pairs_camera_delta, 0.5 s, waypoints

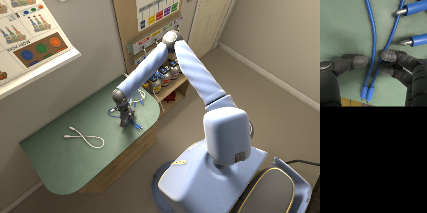R -250 107 1231, -5 47 88, 43 -79 44, 24, tips 0 -24 158, 15 22 159, -15 22 159. Base. Camera 1950, 5 -48 -88

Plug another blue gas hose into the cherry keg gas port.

position x=+0 y=+1 z=+0 rotation rx=-0.2 ry=+0.0 rz=+0.0 grip=-11 thumb thumb_x=+0 thumb_y=+6 thumb_z=+1 index index_x=+0 index_y=-5 index_z=+1 middle middle_x=+0 middle_y=-5 middle_z=+1 | base forward=+0 left=+0 turn_left=+0.0
